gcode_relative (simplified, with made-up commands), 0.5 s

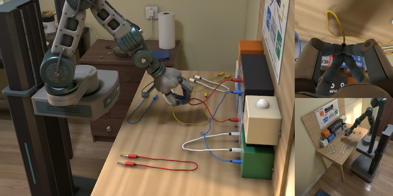R 470 33 883, 54 34 -77, 10 88 46, 4, tips 0 -14 153, 12 0 154, 0 9 151, -8 0 151. Base. Camera 676 -1212 1551, -24 85 -47, 97 25 -5

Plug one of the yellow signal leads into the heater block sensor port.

G91 G1 X97.5 Y-54.5 Z-32.8 A-0.9 B1.3 C-24.6 S0.0
